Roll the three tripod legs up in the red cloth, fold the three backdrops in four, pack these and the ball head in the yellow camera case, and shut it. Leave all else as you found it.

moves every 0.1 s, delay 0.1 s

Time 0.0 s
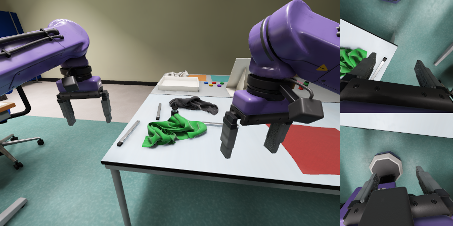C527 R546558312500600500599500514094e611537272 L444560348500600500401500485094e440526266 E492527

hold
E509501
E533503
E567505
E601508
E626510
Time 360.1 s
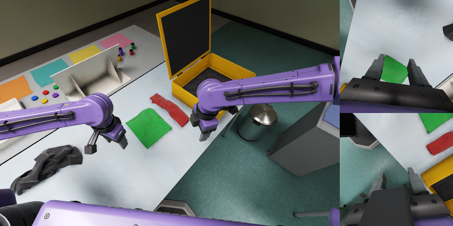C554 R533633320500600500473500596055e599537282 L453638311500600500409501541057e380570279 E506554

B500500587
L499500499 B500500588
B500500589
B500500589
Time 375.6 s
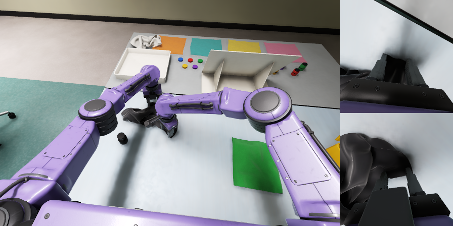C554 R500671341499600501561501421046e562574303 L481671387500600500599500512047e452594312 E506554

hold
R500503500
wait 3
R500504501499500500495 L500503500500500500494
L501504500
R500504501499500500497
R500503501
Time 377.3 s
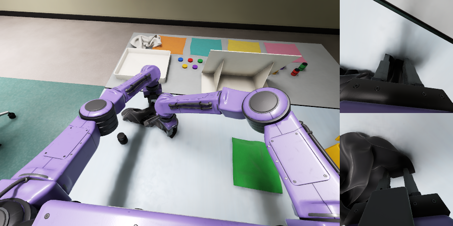C554 R500670342500600500561500421035e561574303 L481671387500600500599500512035e452594312 E506554

hold
L500504500500500500497
R500503501
hold
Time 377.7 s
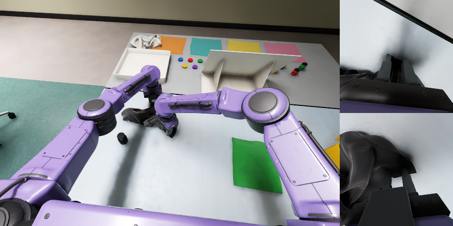C554 R500671342500600500561500421029e561574303 L482671387500600501599500512027e451594312 E506554

R500503501500500500495 L501505501499500500497
hold
R500503501 L501504500500500500497
R500503501499500500497 L501504500
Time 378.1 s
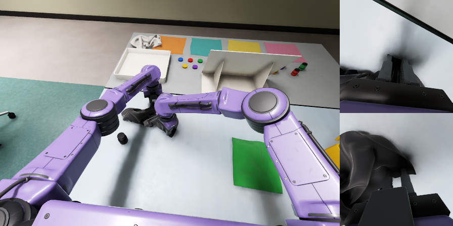C554 R500670342500600500561501421024e561574303 L482671387500600500599500512021e453594312 E506554

hold
hold
R500504500500500500497 L501504500499500500497
R500504501
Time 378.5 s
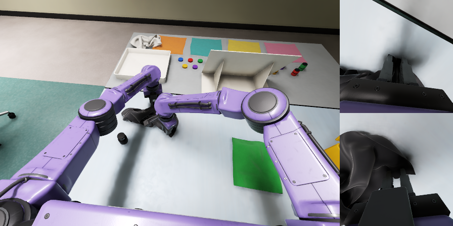C554 R500670342500600500561500421018e561574303 L482671387500600501599500512018e452594312 E506554

R500503501500500500497 L501504500500500500497
hold
R500503501499500500496 L501504501500500500496
hold
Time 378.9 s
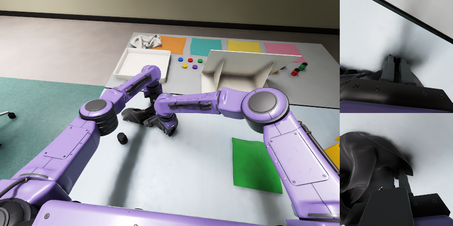C554 R499670342500600501561501421012e561574303 L482671387500600501599500512012e452594312 E506554

R500504501
L501504500
R499503501500500500496 L501504500500499500496
hold
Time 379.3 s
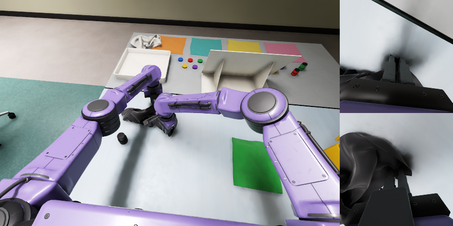C554 R499670342500600500561500421008e561574303 L482671387500600500599500512006e454594312 E506554

R500504502 L501505501
hold
L501504500500500499495
R500503502 L502504500
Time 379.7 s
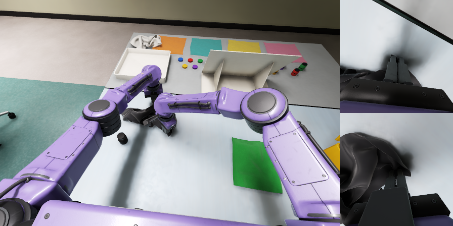C554 R499670343500600500561501421008e561574303 L482671388500600500599500513006e455594312 E506554

hold
L501505501
hold
R500504501 L501504500
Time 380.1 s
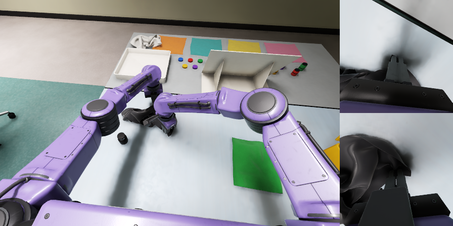C554 R499670343500600500561500421007e561574303 L483671387500600500599500513003e454594312 E506554

hold
R500503501499500500500
hold
L500505501
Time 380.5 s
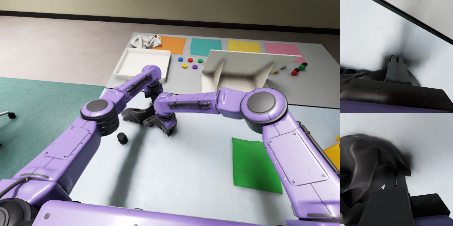C554 R499670343500600500561500421007e560574303 L483671387500600501599499513003e453594312 E506554

hold
R500504501 L500504500
hold
hold
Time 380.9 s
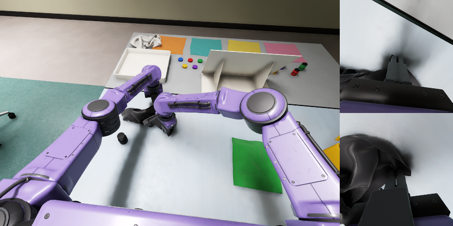C554 R499670343499600500561500421007e560574303 L483671387500600500599500513003e454594312 E506554

R500503501
hold
L500505501
hold
hold
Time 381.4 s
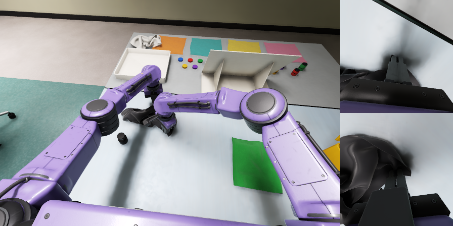C554 R499670343500600500561500421007e560574303 L483671387501600500599499513003e453594312 E506554

R500504501 L500504500
hold
hold
hold
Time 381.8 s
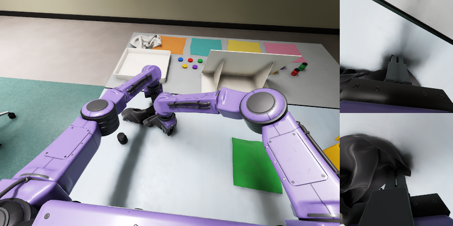C554 R499670343499600500561500421007e560574303 L483671387500600501599500513003e453594312 E506554

L500505501
R500503501
hold
L500504500
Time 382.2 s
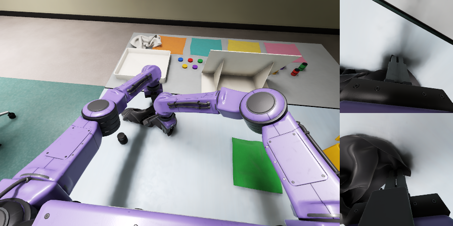C554 R499670343500600500561500421007e560574303 L483671388501600500599499513003e454594312 E506554

hold
R500504501
hold
hold
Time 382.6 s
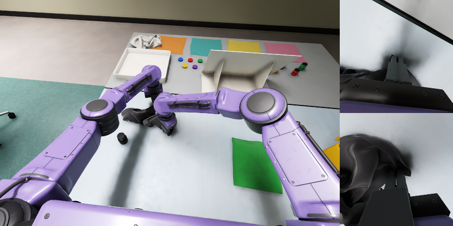C554 R499670343500600500561500421007e560574303 L483671387501600501599499513003e453594312 E506554

R500503501 L500505501
hold
hold
L500504500
R500504501
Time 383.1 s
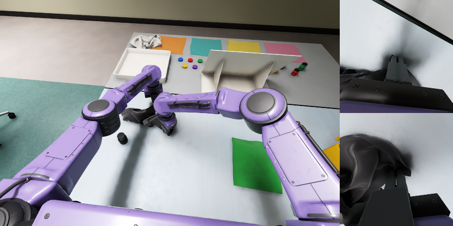C554 R499670343500600500561500421007e560574303 L483671388501600500599499513003e454594312 E506554

hold
L500505501
R501503501
hold
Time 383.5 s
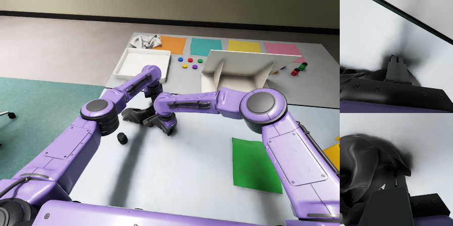C554 R499670343500600500561500421007e560574303 L483671387501600501599499513003e453594312 E506554

L500504500
R500504501
hold
hold
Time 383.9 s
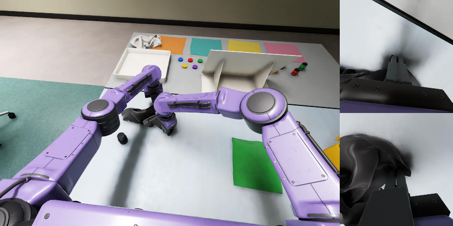C554 R499670343499600500561500421007e560574303 L483671387500600500599499513003e453594312 E506554

R500503501 L500505501
hold
hold
L500504500
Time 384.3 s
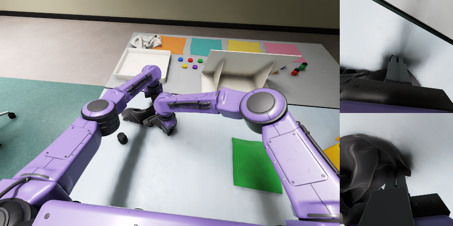C554 R499670343500600500561500421007e560574303 L483671388501600500599499513003e454594312 E506554

hold
R500504501
L500505501
R501503501
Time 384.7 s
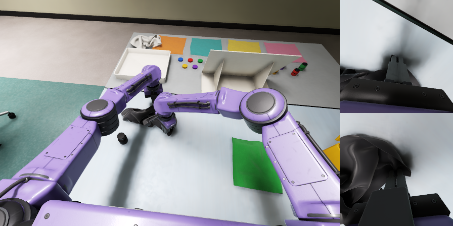C554 R499670343500600500561500421007e560574303 L483671387501600500599499513003e453594312 E506554

hold
L500504500
R500504501
hold
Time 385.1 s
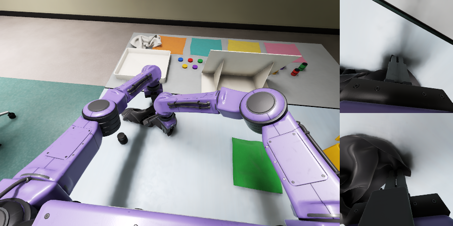C554 R499670343499600500561500421007e560574303 L483671388500600500599499513003e454594312 E506554

hold
R500503501 L500505501
hold
hold
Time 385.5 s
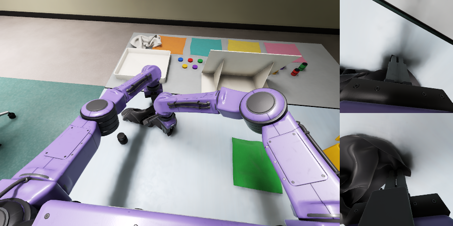C554 R499670343499600500561500421007e560574303 L483671387501600501599499513003e453594312 E506554

hold
hold
Le505500499
hold
hold
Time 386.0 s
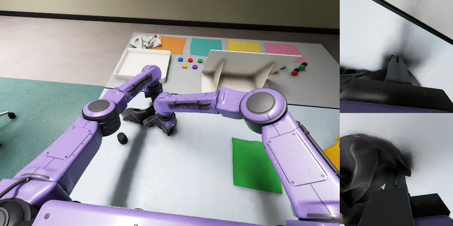C554 R499670343500600500561500421007e560574303 L483671388501600500599499513003e454594312 E506554

hold
hold
R501499501 L500500500
R502492501 L500493499500501501500
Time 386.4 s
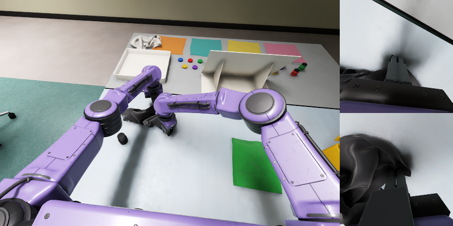C554 R499671343500600500561500421007e560575303 L483671388501600500599499513003e455594312 E506554

R503480501500499500495 L500480497
R504467500 L499465494
R507454498500497500500e516470499 L498452489499502500500e458479506
R510447498500496500500e520468497 L498445486499502500500e460477504
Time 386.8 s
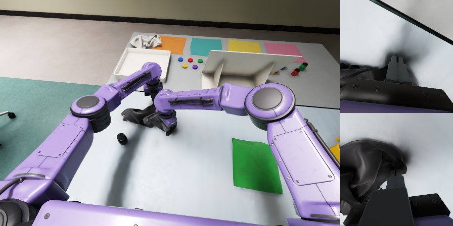C554 R500664342499600500562500421002e562570302 L483665386500600501599500512003e447591312 E506554

R512444497500494500500e523466495 L498442483499502500500
R515443497500493500500e524466493 L498442481499502500500
R518443495500492499500e526467491 L498442477499502500500
R520443494500491499500e527468489 L498442473
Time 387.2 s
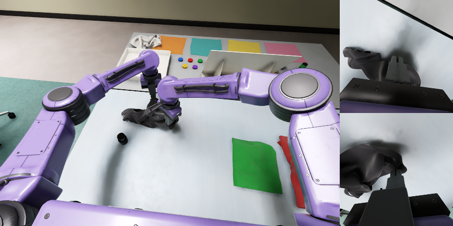C554 R504646341499600500567501426002e569559301 L482647381500600501600500510003e434583314 E506554

R521444493499491499500e528470487 L497442471499502500500
R522444493499491500500e527471486 L497444469
R523445492499491500500e526472484 L497445469499502500500
R523445492499491500500e525474483 L497445468499502501500
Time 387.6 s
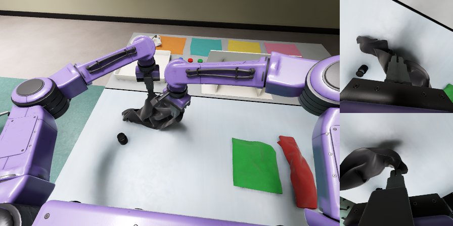C554 R511628339499600500574501432002e578549297 L481628372500600501600500508003e423574312 E506554

R522446490499491499500e524478483 L498446467499502501500
R521447490500490499500 L498446467499502501500
R520448489500490499500 L498447466499502500500
R519449488500489500500 L497447465499503500500
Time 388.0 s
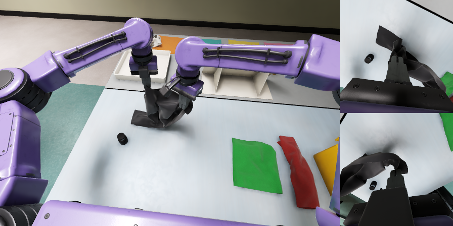C554 R517613337499600500579501439002e586541292 L481613362499600501600501506003e416565309 E506554

R517449485499489500500e517481481 L497448464499503500500
R516449483499489500500e517483481 L497449463499503500500
R516450480499489499500e516484480 L498450462499503500500
R516451479499489499500e515484479 L498450461499503500500
